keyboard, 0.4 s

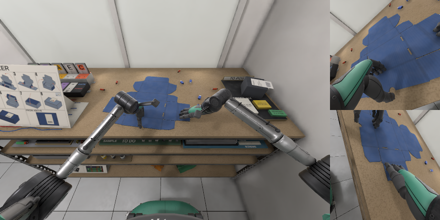R 154 502 362, 14 97 -18, -60 23 76, 31, tips 56 104 75, 27 144 97, 6 155 97, -18 145 97, -40 123 85. L -125 492 388, 1 99 -12, 7 -12 -99, 70, tips 15 -4 125, 21 -90 126, 4 -90 125, -12 -90 122, -28 -91 108. Base. Head 0 42. Camera 1335, 0 73 68, 100 0 0

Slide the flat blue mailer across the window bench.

R> d11 s55 x4 middle 0 -1 2 L> d11 s54 x1
